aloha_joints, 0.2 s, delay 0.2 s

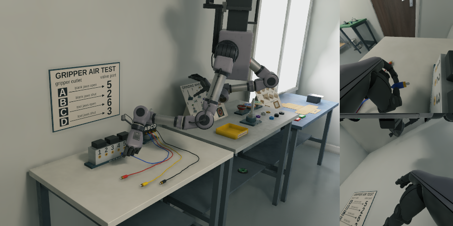R joints -60 6 139 156 -42 -135, 226 -74 305, 82 54 -17, 27 -10 96, 96, tips 15 -12 123, 26 105 124, 5 106 125, -16 106 122, -40 102 103. L joints 7 19 86 -13 -85 113, 470 498 56, 36 -5 -93, 27 -95 16, 2, tips 14 -34 108, 22 -56 109, 5 -45 63, -12 -42 56, -28 -40 51. Torso joints 577. Base. Camera -9 1887 746, 18 -94 -30, -98 -20 5
[0.118, 0.328, 1.497, -0.233, -1.478, 1.977, 0.02, 0.014, -0.034, 0.108, 0.022, -0.056, 0.109, 0.005, -0.045, 0.063, -0.012, -0.042, 0.056, -0.028, -0.040, 0.051, -1.049, 0.100, 2.425, 2.721, -0.735, -2.363, 1.00, 0.015, -0.012, 0.123, 0.026, 0.105, 0.124, 0.005, 0.106, 0.125, -0.016, 0.106, 0.122, -0.040, 0.102, 0.103, 0.577, 0.000, 0.000, 0.000]

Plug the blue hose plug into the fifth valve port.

[-0.105, 0.302, 1.750, -0.227, -1.285, 1.617, 0.00, 0.017, -0.044, 0.104, 0.021, -0.046, 0.104, 0.005, -0.045, 0.062, -0.012, -0.042, 0.056, -0.028, -0.040, 0.051, -1.049, 0.097, 2.425, 2.718, -0.735, -2.361, 1.00, 0.015, -0.012, 0.123, 0.026, 0.105, 0.124, 0.005, 0.106, 0.125, -0.016, 0.106, 0.122, -0.040, 0.102, 0.103, 0.577, 0.000, 0.000, 0.000]
